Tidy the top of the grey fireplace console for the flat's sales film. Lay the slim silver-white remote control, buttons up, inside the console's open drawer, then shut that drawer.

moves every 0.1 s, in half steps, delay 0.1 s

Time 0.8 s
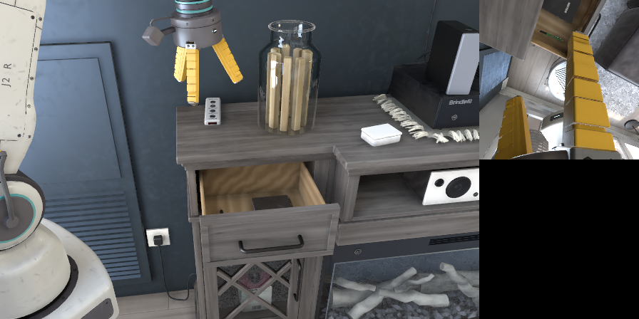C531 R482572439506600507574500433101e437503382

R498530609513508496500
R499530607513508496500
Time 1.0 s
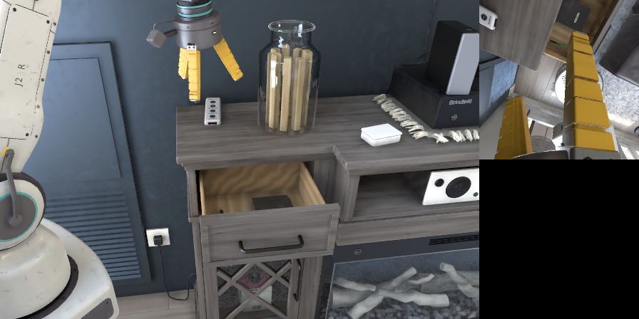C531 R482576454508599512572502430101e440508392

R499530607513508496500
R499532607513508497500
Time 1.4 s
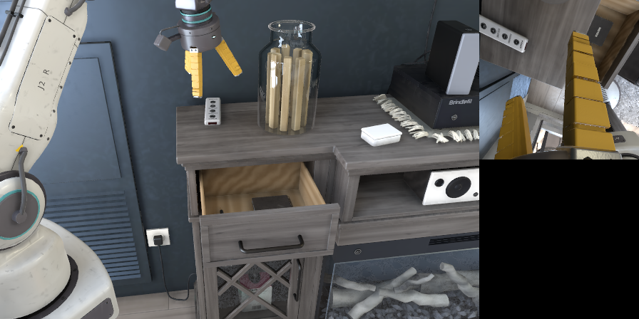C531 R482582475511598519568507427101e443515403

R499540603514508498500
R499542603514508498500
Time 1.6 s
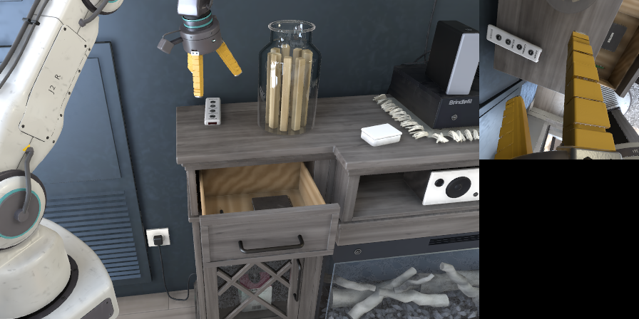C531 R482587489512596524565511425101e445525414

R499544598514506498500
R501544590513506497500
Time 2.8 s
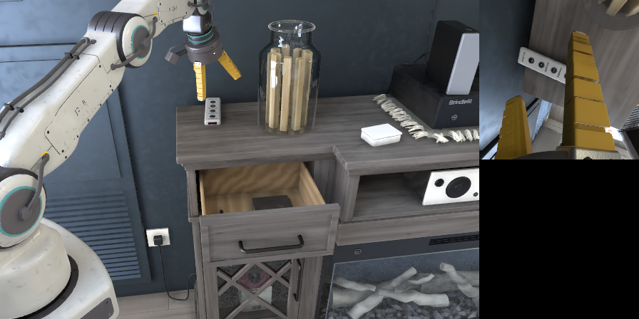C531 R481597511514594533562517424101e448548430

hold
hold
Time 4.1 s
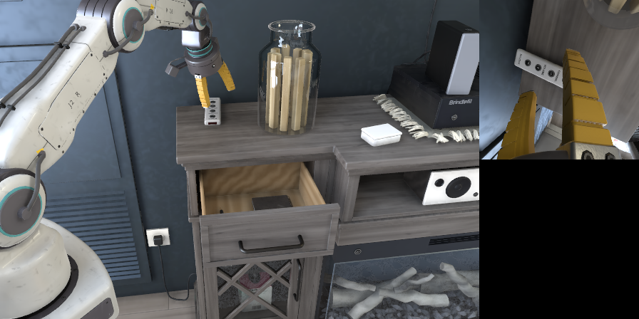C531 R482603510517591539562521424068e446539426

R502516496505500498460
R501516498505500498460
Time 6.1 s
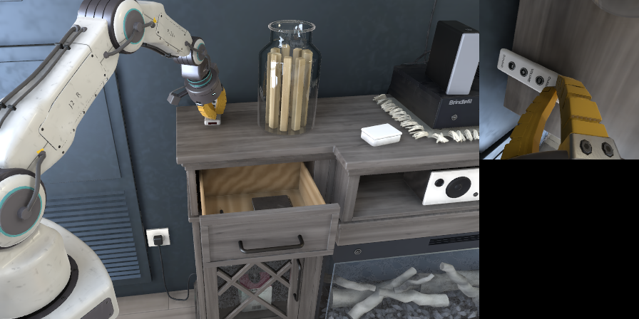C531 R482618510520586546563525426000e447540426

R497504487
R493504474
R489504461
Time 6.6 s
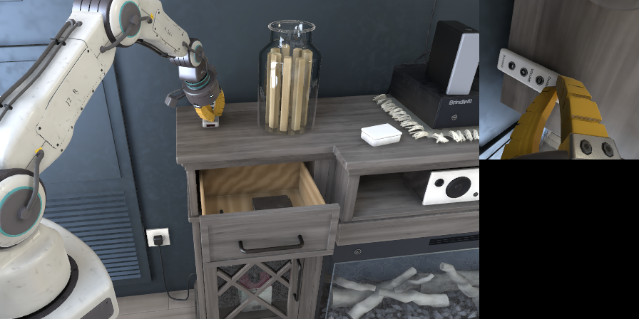C531 R480618504520586546563525426000e445533422

R481504436
R481504436498500499500
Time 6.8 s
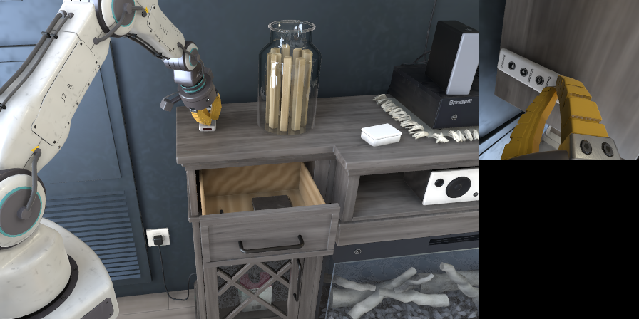C531 R478618499520586546563525426001e444531420

R481504436
R485504445
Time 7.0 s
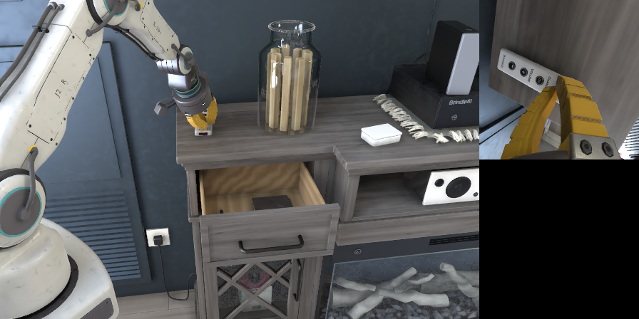C531 R476618493520586546563525426001e443526417

R490500459
R496480478495500502500
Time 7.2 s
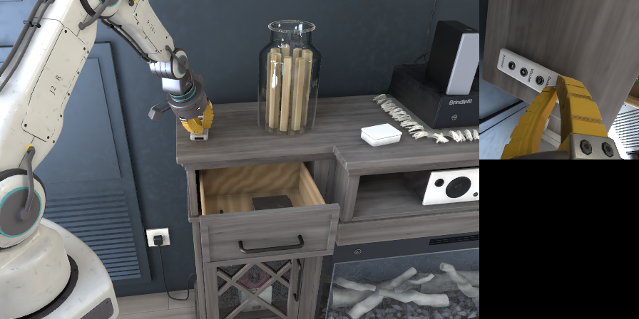C531 R474618486521586546563524426001e442521413

R499458493491500504500
R501452498491500504500
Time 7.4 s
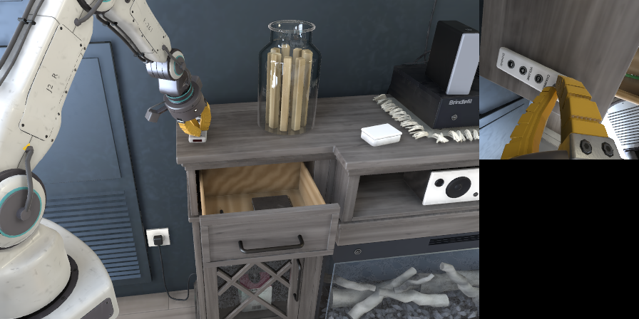C531 R473617484520587545563524426001e441520412

R501460498494500504500
R503478499496500503500
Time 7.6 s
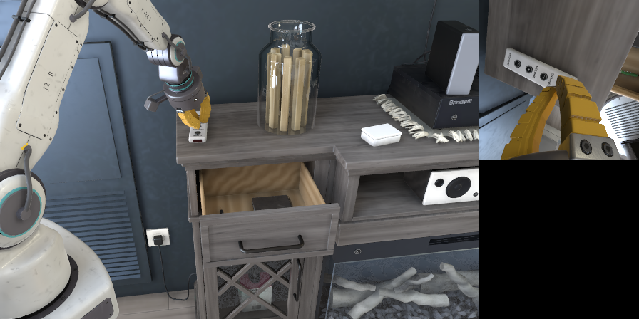C531 R473611484519589542562522425001e441519410

hold
hold
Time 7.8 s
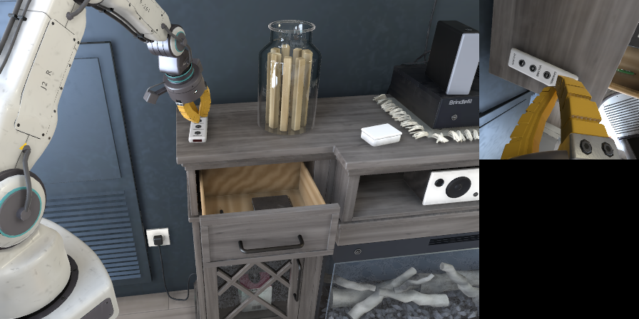C531 R473608484518590540562521425001e440518409

R501502498500500500500
R501502498
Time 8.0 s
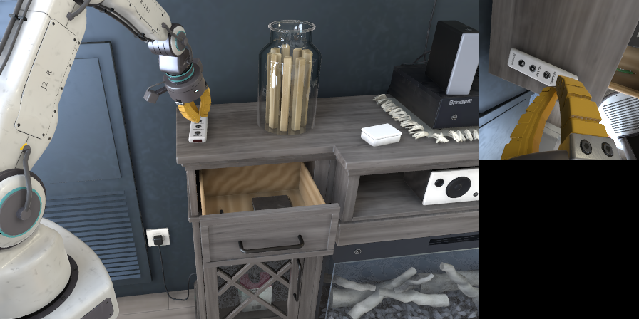C531 R473608484518590540562521424001e440518409

R501502503496500503540
R498502508490502506540
R494504515484502510540
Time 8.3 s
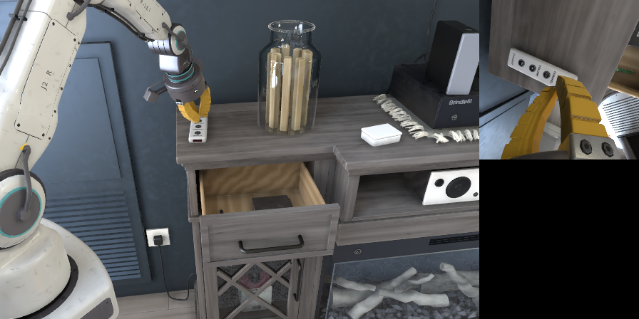C531 R473608484517591538561520424001e441519411

R492504520477504513540
R488504523474506516540
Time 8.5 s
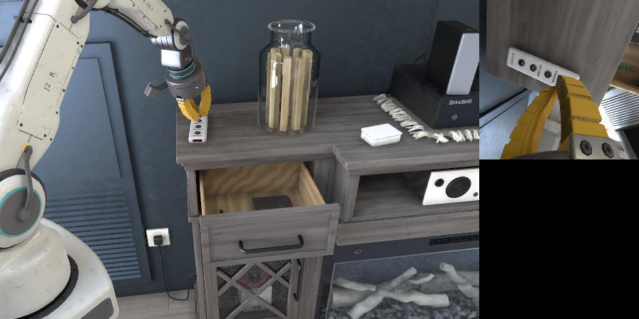C531 R473608486515593533560518422006e441521412

R488506523473506513540
R490508520476504512540
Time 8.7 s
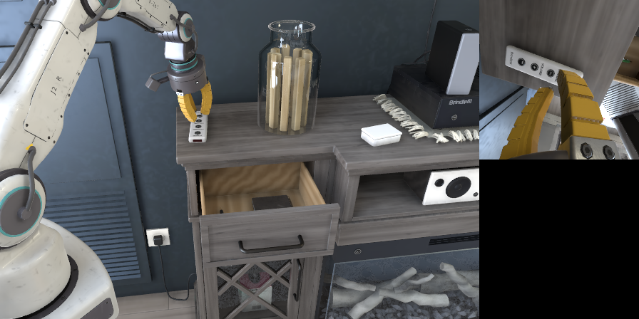C531 R471608488510597524558514419023e442526417

R492508516477504510540
R493506514480504508540
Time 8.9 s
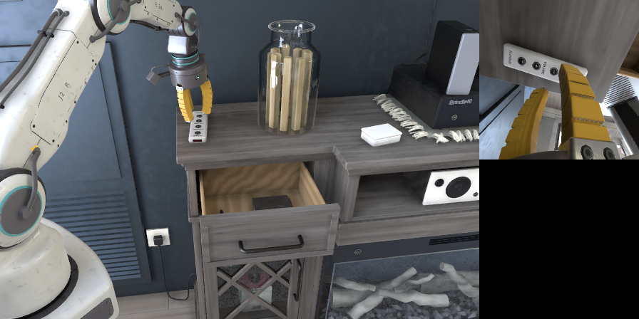C531 R470609491506599514556509417040e443533423

R494508512486502506540
R496508507488502505540
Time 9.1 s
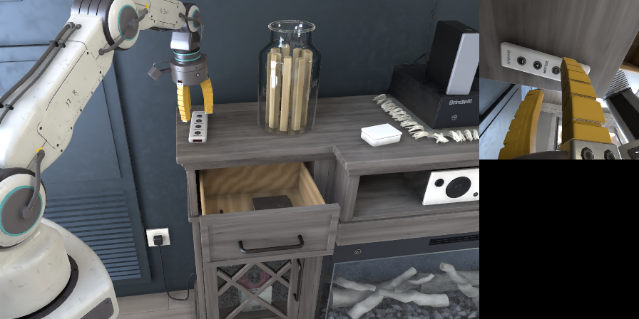C531 R469609493502600505554503416061e445544429

R498508504492502503535
R500506500497500501500
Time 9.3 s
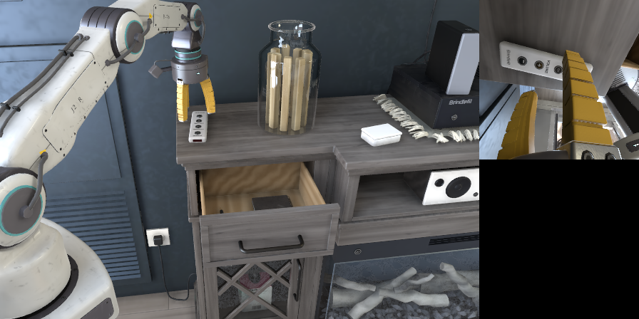C531 R469610494501600501554501416074e445547431

R499502497
R500500496500500500500
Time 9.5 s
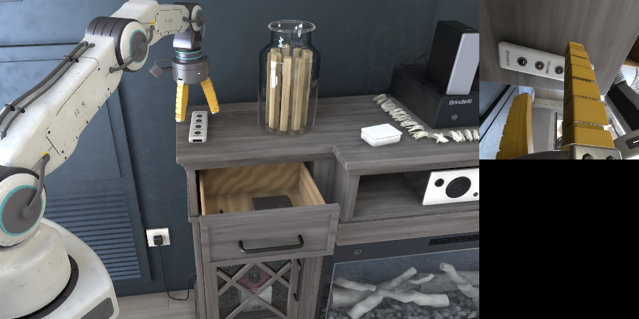C531 R469611494500600500554500416091e445550432

hold
R501502498
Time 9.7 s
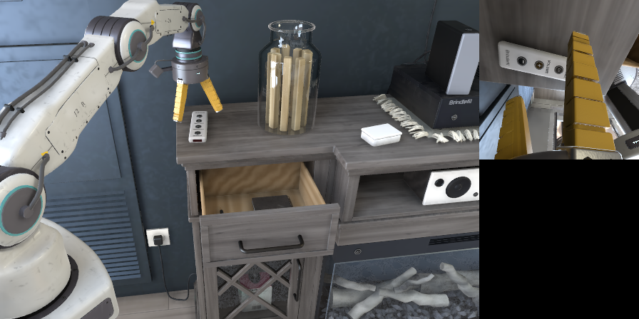C531 R469610494500600500554500416101e445550432

hold
hold
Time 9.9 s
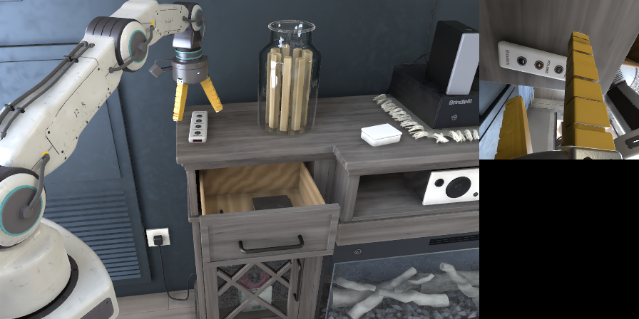C531 R469610494500600500554500416101e445550432

R501518498
R500536500
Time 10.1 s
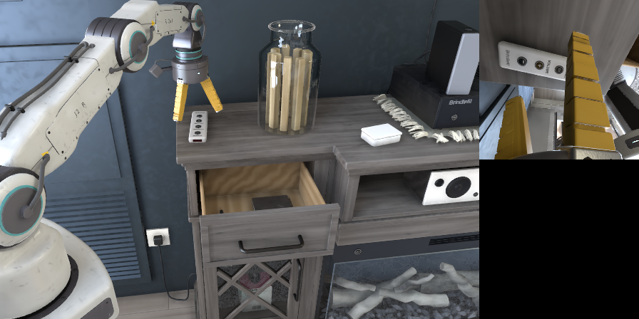C531 R469610494500600500554500416101e445550432

R500548500
R500546500
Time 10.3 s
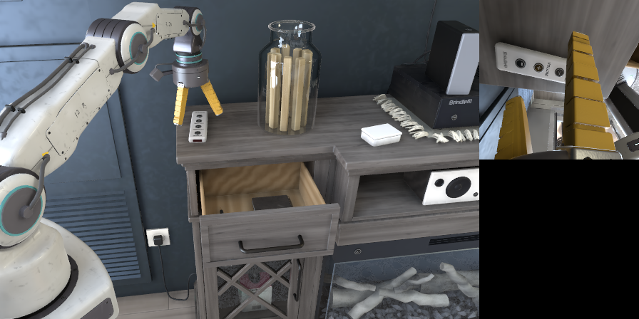C531 R469614495500600500554500416101e445551432

R501540498
R502530496
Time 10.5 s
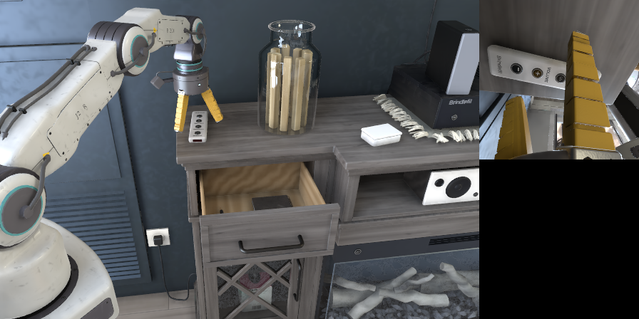C531 R468620495500600500554500416101e446553433

R502516496
hold
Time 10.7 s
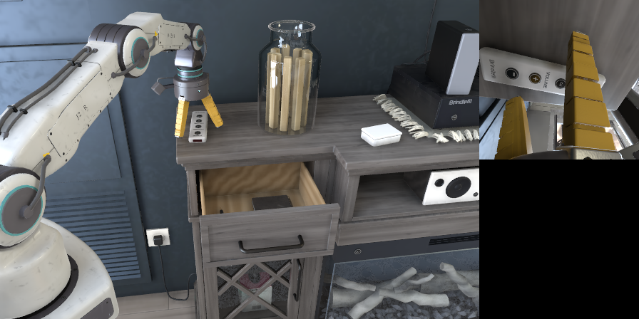C531 R469623495500600500554500416101e446553433

hold
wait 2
R500500500
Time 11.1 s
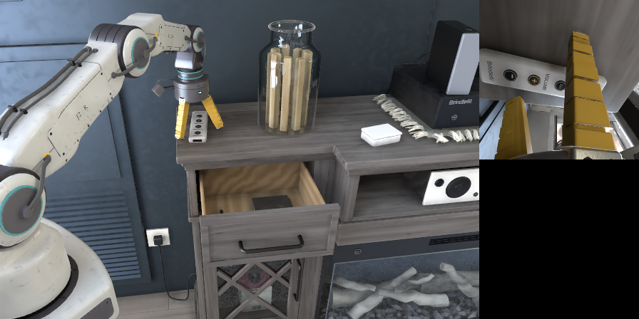C531 R469623495500600500554500416101e446553433

hold
hold
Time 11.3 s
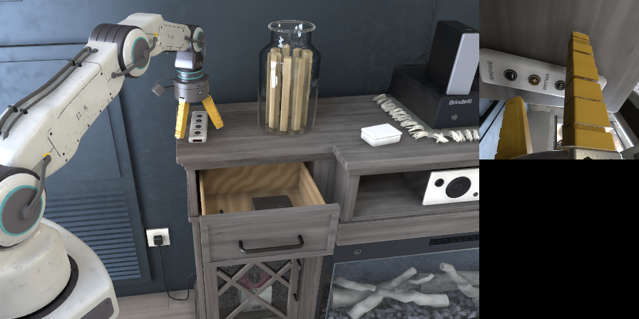C531 R469623495500600500554500416101e446554433

hold
R501502498500500500460
R501502498500500500460
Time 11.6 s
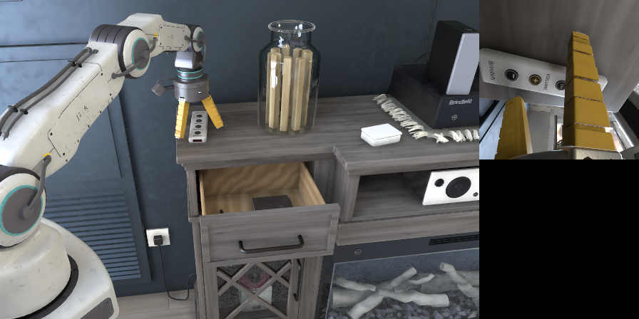C531 R469623495500600500554500416101e446554433

R501502498500500500460
hold
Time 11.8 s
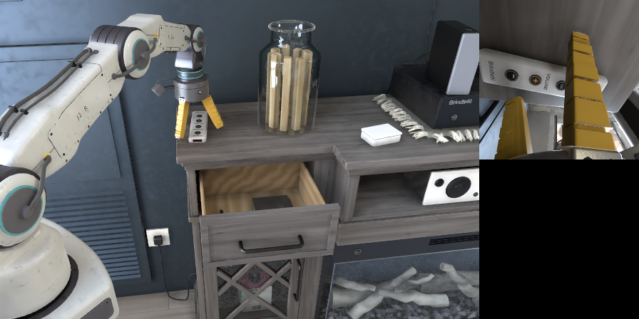C531 R469623495500600500554500416100e446554433

R501500498500500500460
R502500496500500500460
